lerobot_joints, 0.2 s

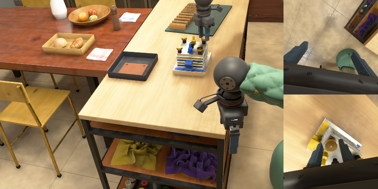R joints 123 57 -112 121 -72 86 -148, 632 -260 146, 0 0 -100, -48 88 0, 40. L joints 142 69 -126 98 108 -100 25, 692 559 262, 0 0 -100, 0 -100 0, 110. Torso joints 461. Base. Camera 859 1207 927, 8 -80 -60, -99 0 -13
{"right_j1.pos": 123.4, "right_j2.pos": 57.1, "right_j3.pos": -112.0, "right_j4.pos": 121.5, "right_j5.pos": -71.8, "right_j6.pos": 86.3, "right_j7.pos": -148.4, "right_grip.pos": 36, "left_j1.pos": 141.7, "left_j2.pos": 68.7, "left_j3.pos": -126.2, "left_j4.pos": 98.1, "left_j5.pos": 108.4, "left_j6.pos": -100.2, "left_j7.pos": 25.4, "left_grip.pos": 100, "t1.pos": 460.6, "forward.pos": 0.0, "left.pos": 0.0, "turn_left.pos": 0.0}

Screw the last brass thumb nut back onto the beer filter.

{"right_j1.pos": 123.2, "right_j2.pos": 56.9, "right_j3.pos": -112.0, "right_j4.pos": 121.3, "right_j5.pos": -71.9, "right_j6.pos": 86.2, "right_j7.pos": -148.3, "right_grip.pos": 36, "left_j1.pos": 141.7, "left_j2.pos": 68.7, "left_j3.pos": -126.1, "left_j4.pos": 98.1, "left_j5.pos": 108.4, "left_j6.pos": -100.2, "left_j7.pos": 25.4, "left_grip.pos": 100, "t1.pos": 460.6, "forward.pos": 0.0, "left.pos": 0.0, "turn_left.pos": 0.0}
